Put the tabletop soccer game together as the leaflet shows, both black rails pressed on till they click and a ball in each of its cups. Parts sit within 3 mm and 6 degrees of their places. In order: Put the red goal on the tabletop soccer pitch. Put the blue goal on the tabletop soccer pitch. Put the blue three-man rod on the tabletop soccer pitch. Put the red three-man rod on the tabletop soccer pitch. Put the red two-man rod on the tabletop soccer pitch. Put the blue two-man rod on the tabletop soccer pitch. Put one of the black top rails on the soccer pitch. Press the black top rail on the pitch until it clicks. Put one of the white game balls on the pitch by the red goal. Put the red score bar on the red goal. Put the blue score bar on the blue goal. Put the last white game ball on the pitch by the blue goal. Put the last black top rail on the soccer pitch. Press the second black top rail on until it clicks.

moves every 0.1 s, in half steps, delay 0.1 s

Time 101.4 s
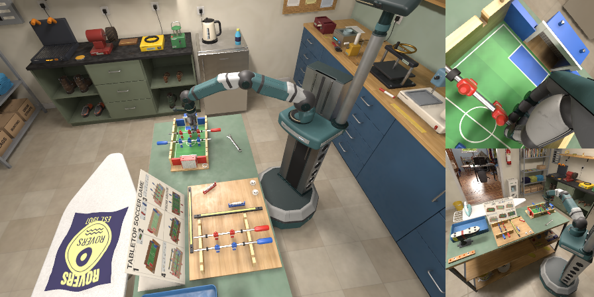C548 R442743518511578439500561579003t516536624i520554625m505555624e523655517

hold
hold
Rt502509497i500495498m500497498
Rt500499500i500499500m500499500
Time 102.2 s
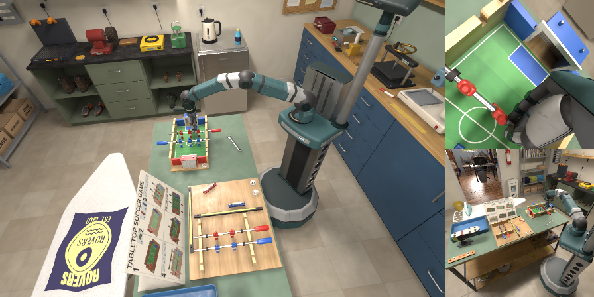C548 R442743518511578439500561579010t515533624i520557625m505558624e523655517

Rt500499500
Ri501502500
R500486500m500501500
R500462500
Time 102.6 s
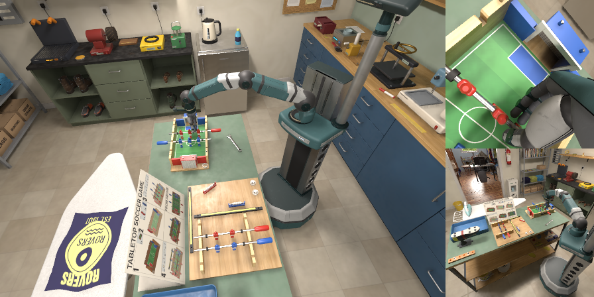C548 R442742518511578439501561579018t515530624i521564625m505563625e523655517

R497438507501506502500
R496426519501518502500
R493432539502534503500
R491450557504550502500
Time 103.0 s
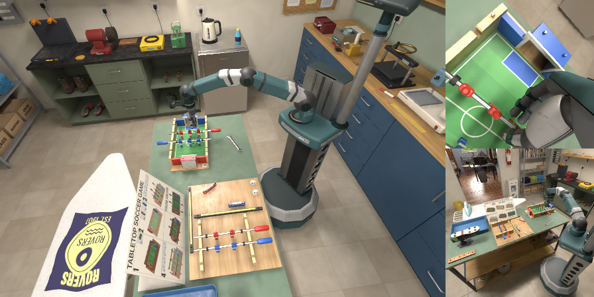C548 R440729522502579439509561579018t515530624i521564625m505563625e526649518

R488464564505558504500
R489474558502554503500
R492480542502538503500
R496490519501520502500
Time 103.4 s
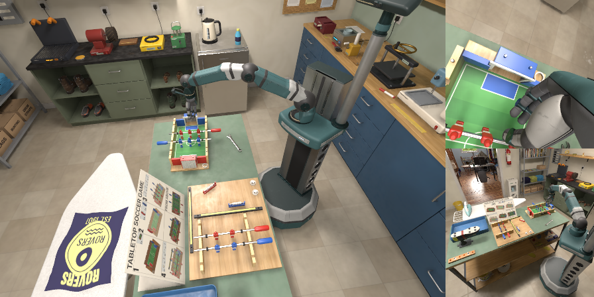C548 R438723533481580444534559573018t515531624i521564625m505563625e527648522

hold
hold
hold
hold
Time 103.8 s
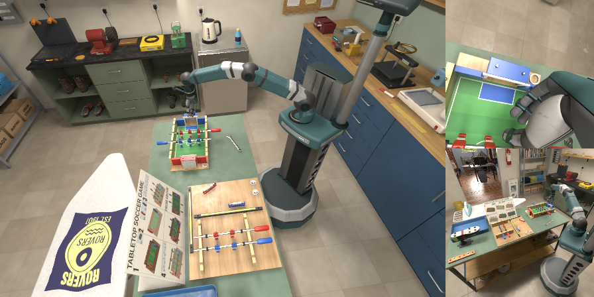C548 R437722534478580445537559571018t515531624i521564625m505563625e527647522

hold
hold
R503500501
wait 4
B499500504
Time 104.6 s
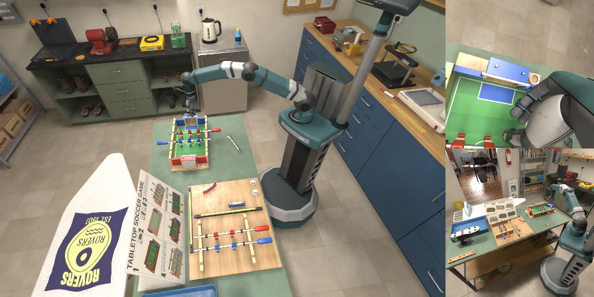C548 R437722534478580445537559571018t515531624i521564625m505563625e528647522

B499500513
R500500500 B498500524
R499500496 B496500534
B495500542
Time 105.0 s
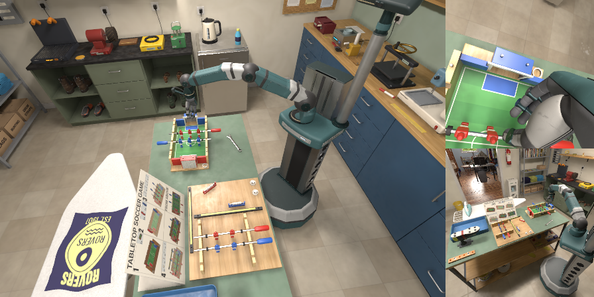C548 R437722524481580444533559573018t515531624i521564625m505563625e528647518

B494500551
B493500559
R499500498500498500500 B492500566
B492499572
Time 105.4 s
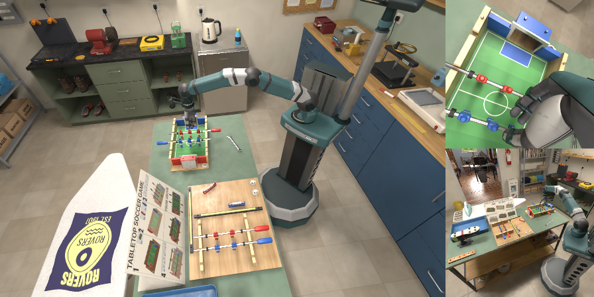C548 R440722497490580441521559578018t515531624i521564625m505563625e531647506

R501500497 B492499577
B491499582
B490499584
B490499586
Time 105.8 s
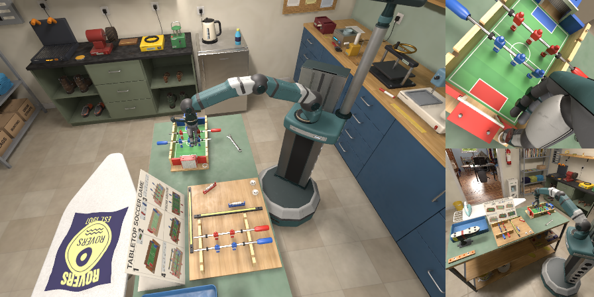C548 R452722460504580441502559581018t515531624i521564625m505563625e538647489

B490499587
B490499586
B490499584
B491499581
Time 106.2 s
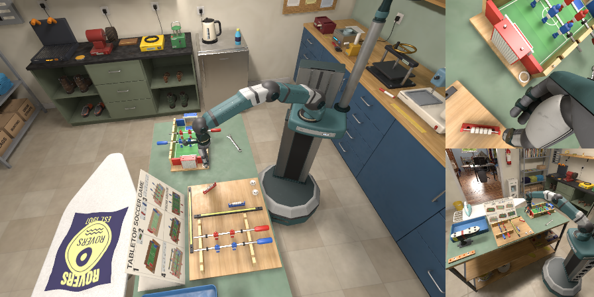C548 R473722425519580444482559579018t515531624i521564625m505563625e550647474

B492499578
B492499573
B492499566
B493499559
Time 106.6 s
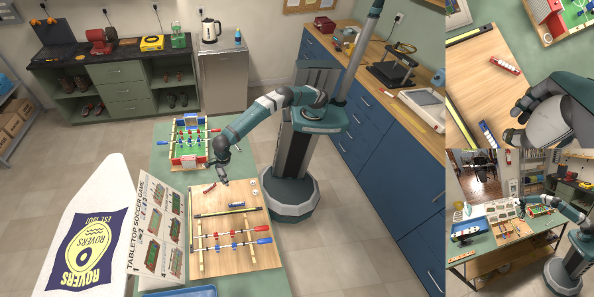C548 R501722397531580449465559572018t515531624i521564625m505563625e562647463

B494499551
R498500501 B495500544
B496500535
B498500525
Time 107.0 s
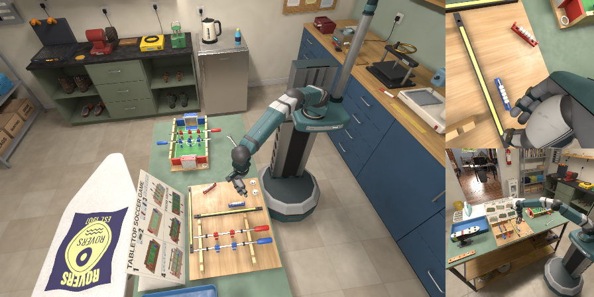C548 R516722387536580453457559568018t515531624i521564625m505563625e571647458

R498500501 B499500515
R497500502500502500500 B501500506
R497500502 B511500501
B526500499
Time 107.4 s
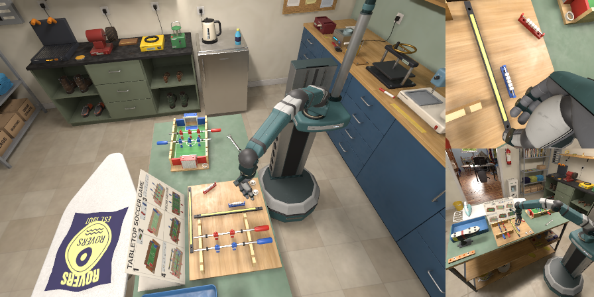C548 R519722384537580453456559567018t515531624i521564625m505563625e573647456

B542500501
B553500502
B558500502
B557500501
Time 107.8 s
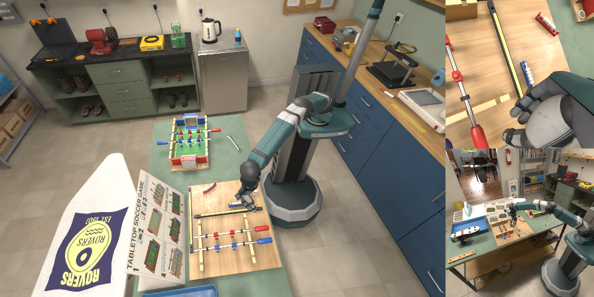C548 R520722363537580454456559567018t515531624i521564625m505563625e575647436

B550500501
B538500500
B522500500
hold
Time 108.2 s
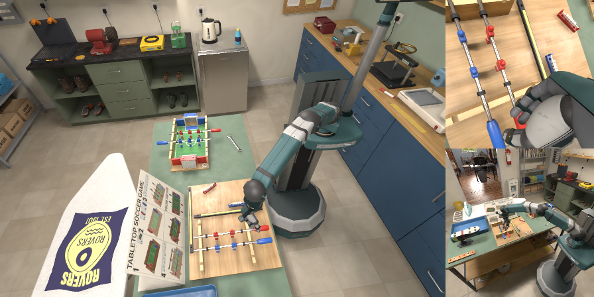C548 R522723346537581454456559567018t515531624i521564625m505563625e576647420

hold
hold
hold
hold
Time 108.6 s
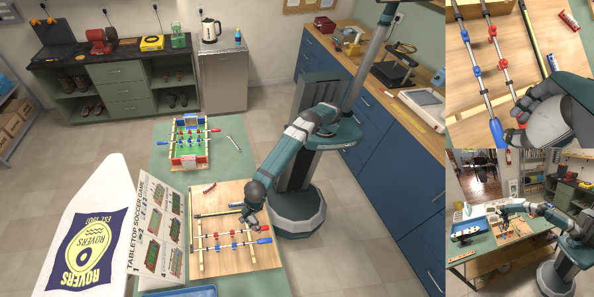C548 R522722347537580454456559567018t515531624i521564625m505563625e576647420

hold
R479506512498518501500t500496500i500504500m499504500
R460516523498536504500
R449520528498546504500i500503500
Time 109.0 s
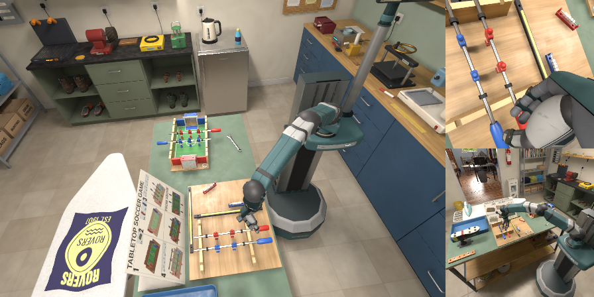C548 R518724349530581449464559572023t515528624i521567625m504566625e575647421

R449518525498548504500
R449520525498548504500
R454520522498544504500
R470512513498528501500
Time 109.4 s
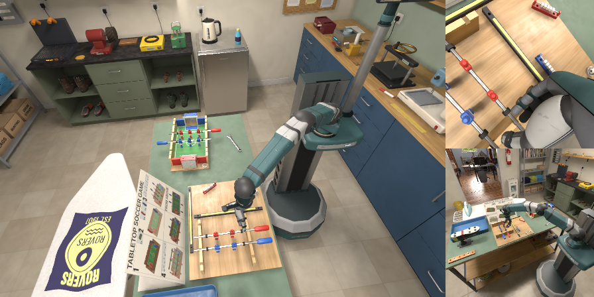C548 R507728354510580441487560579025t515527624i521567625m504567625e571649423

R489504505
hold
hold
hold
hold
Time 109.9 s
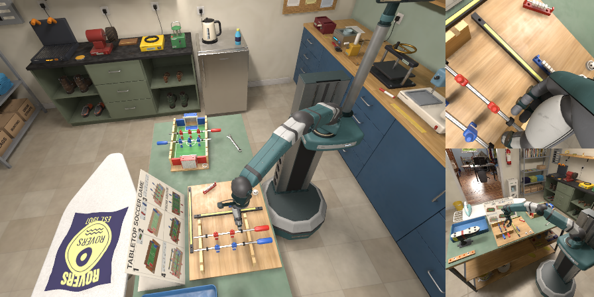C548 R505728354507580440491560579026t515527624i521567625m504567625e570650424

hold
R501500497
hold
R502500499
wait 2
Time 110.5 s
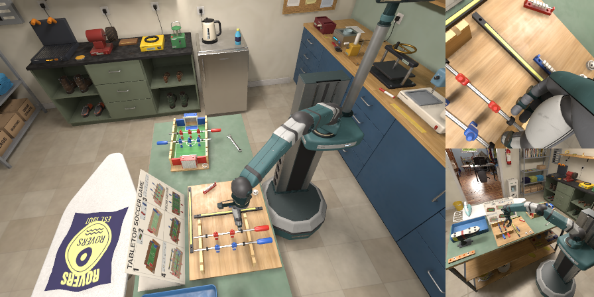C548 R505728354507580440491560579026t515527624i521567625m504567625e570650423

R498510501
R498524501
R498536501
R500542500
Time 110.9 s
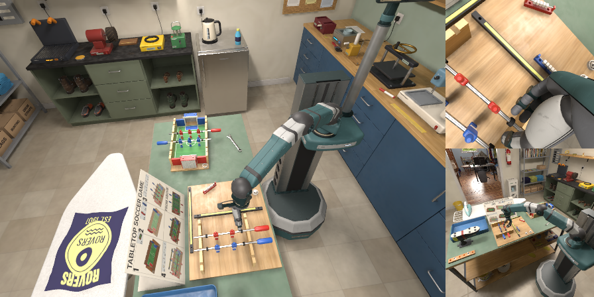C548 R505731354507580440491560579026t515527624i521567625m504567625e570652423

R500542500
R500540500
R500534500
R500524500
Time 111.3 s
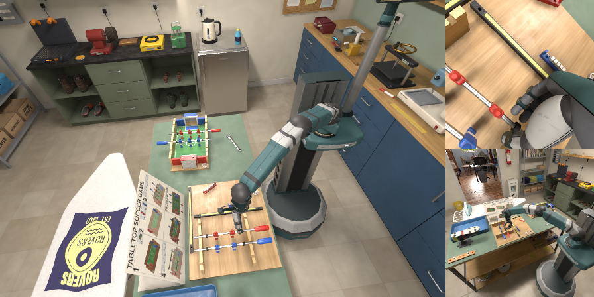C548 R505740354507580441491560580026t515527624i521567625m504567625e569655422

R500512500
hold
hold
Rt500505500i500495500m500496500
hold
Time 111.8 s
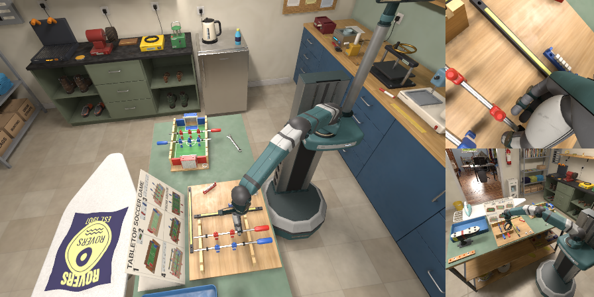C548 R505742354507580440491560579025t515527624i521567625m504567625e569656422

Rt500505500i500495500m500496500
Rt500504500i500494500m500496500
Rt500503500i500495500m500496500
Rt500504500i500494500m500496500
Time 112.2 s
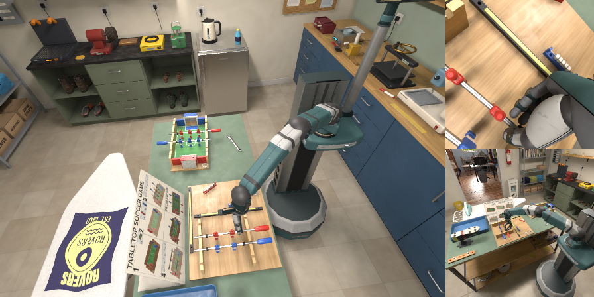C548 R505742354507580440491560579013t515533624i521560626m504561625e569656422

Rt500504500i500494500m500496500
Rt500504500i500494500m500498500
Rt500501500i500497500m501500500
Rt501508498i499495498m501498499
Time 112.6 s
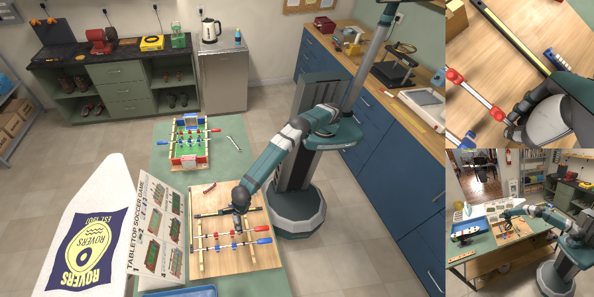C548 R505742354507580440491560579007t515534625i522554626m504559625e569656422

Rt501515495i499492496m501495498
Rt502519492i499489494m500494497
R500498500t502518493
R501486502t502518493i499488495m500493497
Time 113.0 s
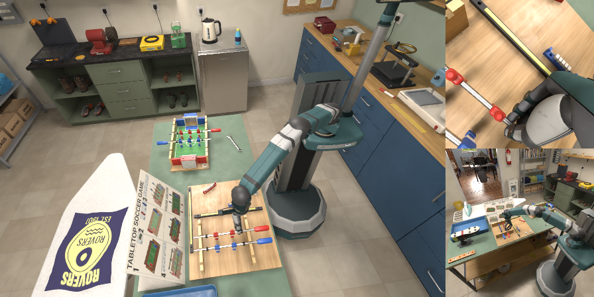C548 R505742354507580440491560579004t516537624i521554625m504558625e569656422

R501472504
R495460518
R486456536
R472466565
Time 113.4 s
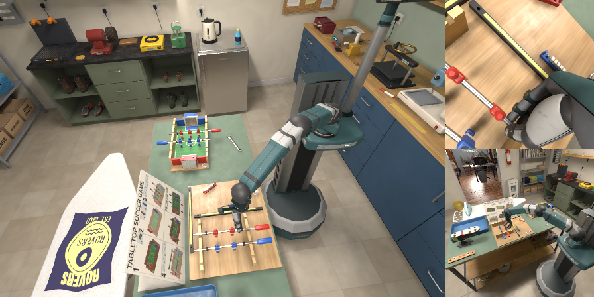C548 R504736357507580440491560579004t516537624i522554625m504558625e569651425

R463476588
R460484600
R459484603
R459486603500502500500
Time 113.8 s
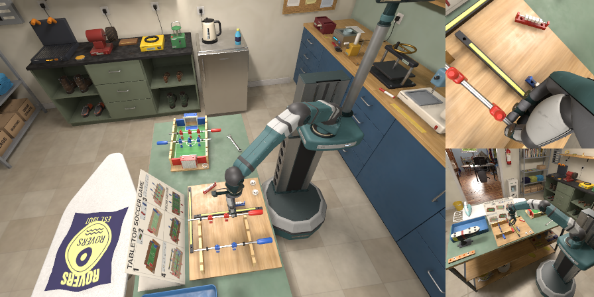C548 R497732374507580440491560579004t516537624i522554625m504558625e567642435

R456486603
R457486604
R459486603500502500500
R459486603
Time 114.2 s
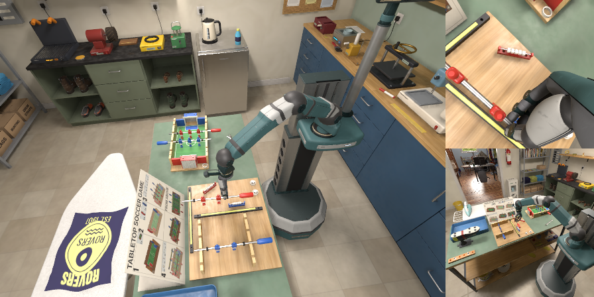C548 R488729396506580440491560579004t516537624i522554625m504558625e564637445

R459486603500502500500
R458486601502504499500
R456486603
R458486601500502500500
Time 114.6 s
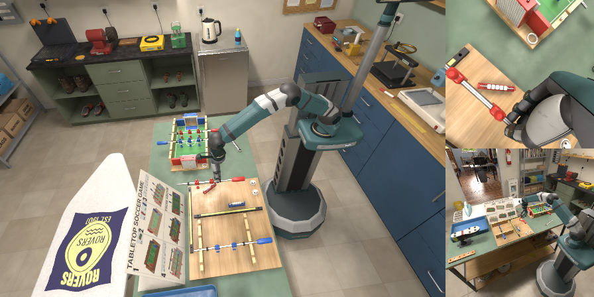C548 R480726417505580440493560580004t516537624i522554625m504558625e560636455

R459486603500502500500
R459486603
R459488603500502500500
R458486601
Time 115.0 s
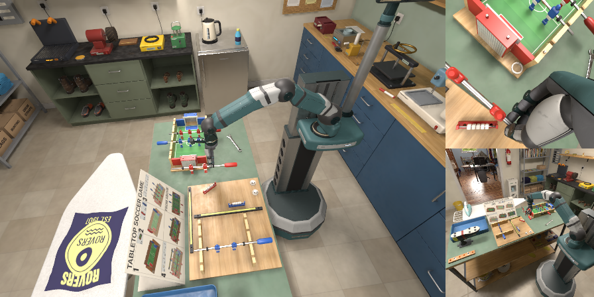C548 R471723438505580440494560580004t516537624i522554625m504558625e557637465

R459486603500502500500
R457486604
R459488603
R458488601
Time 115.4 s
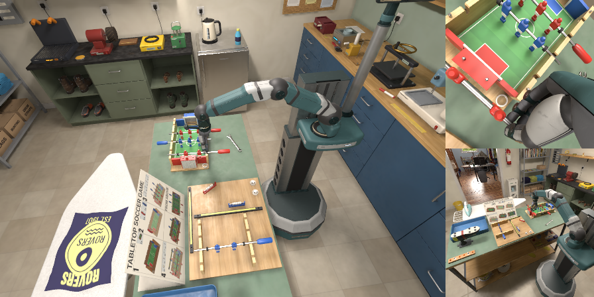C548 R462720459504580440495560580004t516537624i522554625m504558625e552644474

R460492598
R466512581
R475536559
R485552532
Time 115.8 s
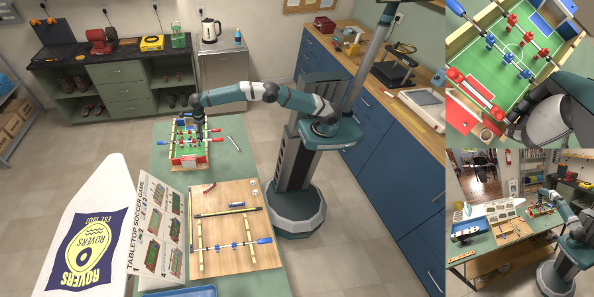C548 R455721478504580440495560580004t516537624i522554625m504558625e546656482

R495556511
R499550503
R500542500
R500524500
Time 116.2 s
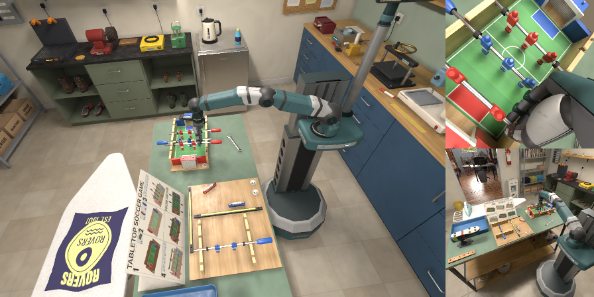C548 R454732480504580440495560580004t516537624i522554625m504558625e545661483

hold
hold
R500504500
R498510501
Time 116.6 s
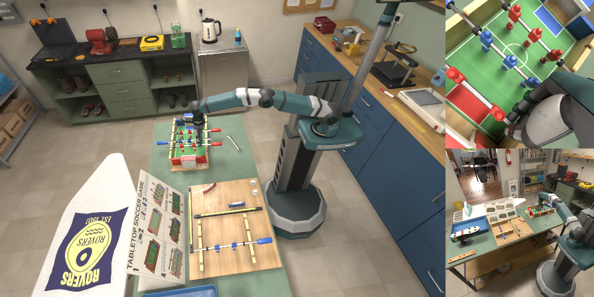C548 R454734480504580440495560580004t516537624i522554625m504558625e545661483

R499516503500498500500
R501518502
R501516502500498500500
R500514500
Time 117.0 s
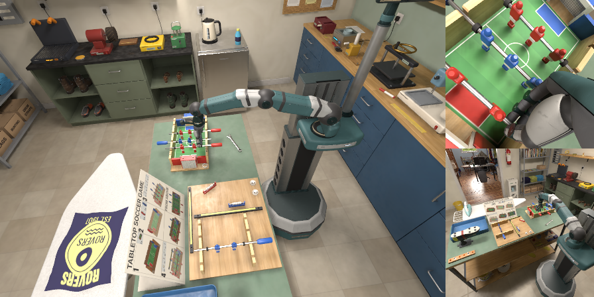C548 R454737480505580440494560580004t516537624i522554625m504558625e544663483

R500514500
R500514500
R500514500
R500514500
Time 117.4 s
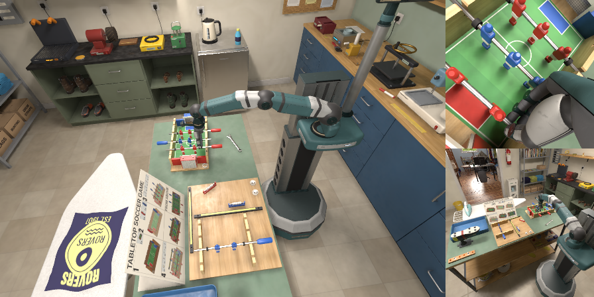C548 R454741480505580440494560580004t516537624i522554625m504558625e544664483

R500514500
R500510500
hold
hold
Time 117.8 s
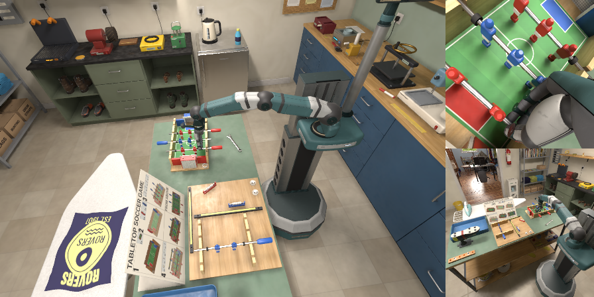C548 R454743480505580440494560580004t516537624i522554625m504558625e543665483

R501502502t502514496i499491497m500494498
Rt501505499i499497499m500498499
Rt500499500i500501500m500501500
Rt500498499i500504500m500504500
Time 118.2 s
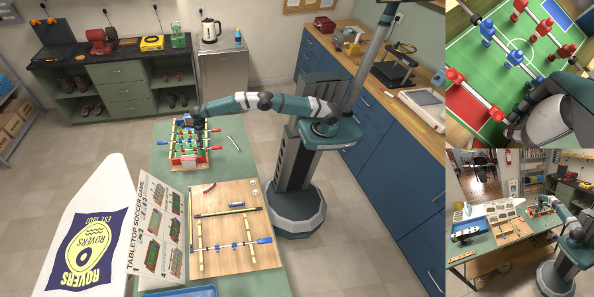C548 R454743481505580440494560580007t516535625i522554625m504558625e543665483

Rt500496499i501506500m500506500
Rt500496500i500508500
Rt499496500m500502500
R500500500t499499500m500502501
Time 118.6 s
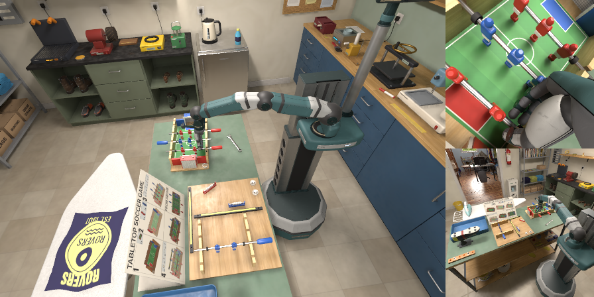C548 R454743480505580440494560580017t516530624i522562625m504562625e543665483

Ri499501500
R499496503m500502501
R499490506
R498478508
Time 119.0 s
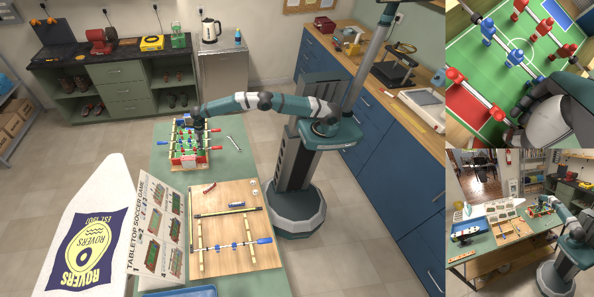C548 R454742481505580440494560580018t515530624i521563625m504563626e544665484

R500464507
R504444499499502498500
R517434489500502493500
R540450470499500484500m500499499
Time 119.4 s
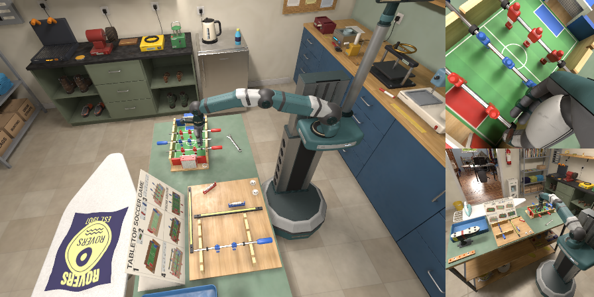C548 R456731480507580440497560580018t515530624i521563625m504564626e545660483

R566478455499500474500
R581496445500500468500
R583498441501500466500
R583500444502500464500
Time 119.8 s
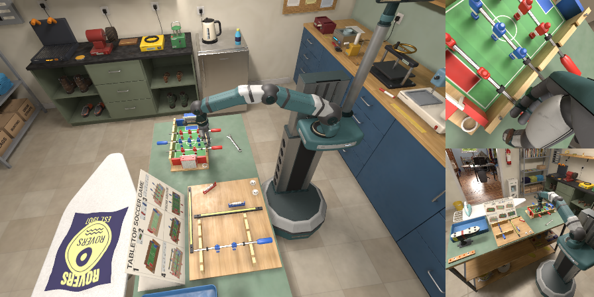C548 R470729471521577440508560580018t515530624i521563625m504563625e548652479

R581500445504498466500
R574500449504498471500
R561498458505498475500
R536500475503498483500
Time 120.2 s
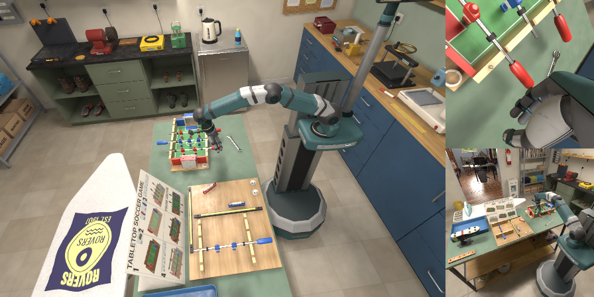C548 R486729460536573442520555581018t515530624i521563625m504563625e550648473

hold
hold
R501500502
hold
hold
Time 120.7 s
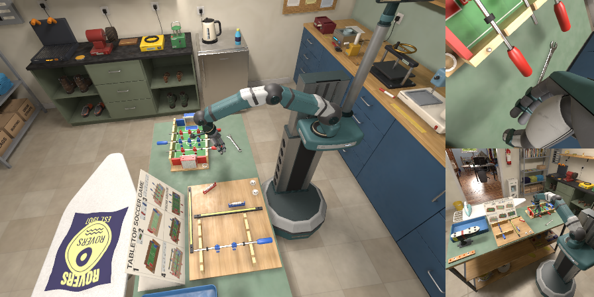C548 R487729459539572442521554582018t515530624i521563625m504563625e550648472

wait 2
B502500501
B508500501
R500500500 B517500500
B527500500
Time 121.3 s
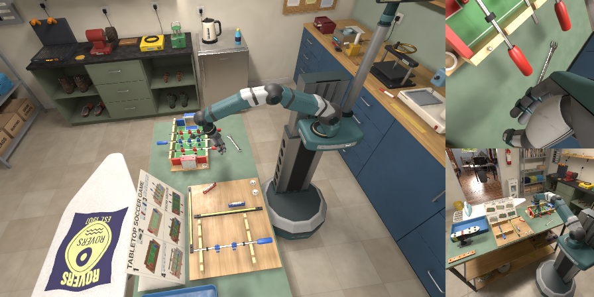C548 R488729458539572442521554581018t515530624i521563625m504563625e550648469

B537500500
B545500500
B552500500
B558500500
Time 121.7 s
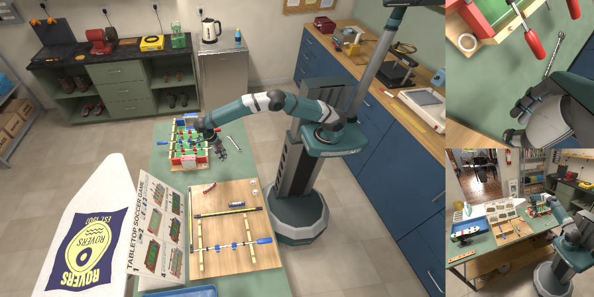C548 R489729439539572442521554582018t515530624i521563625m504563625e551648452

B564500500
B569500500
B572500500
B574500500
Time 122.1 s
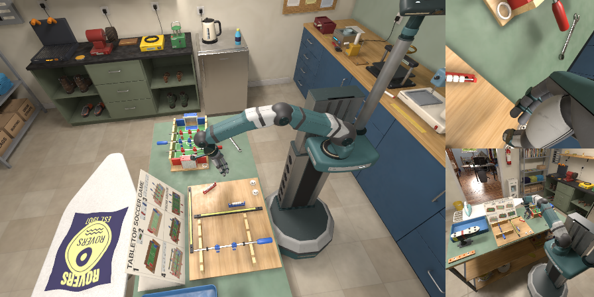C548 R491729412539572442521554582018t515530624i521563625m504563625e554648425

B574500500
B573500500
B572500500
B568500500
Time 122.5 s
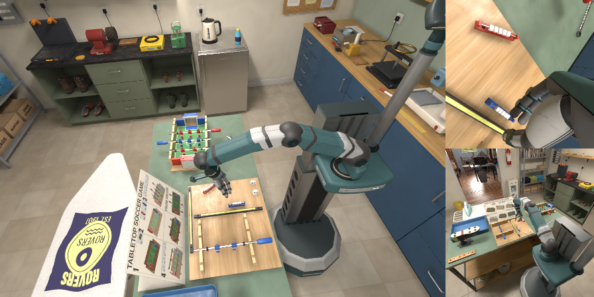C548 R494729382539572443521554582018t515530624i521563625m504563625e556648395

B564500500
B558500499
B552500499
B544500500
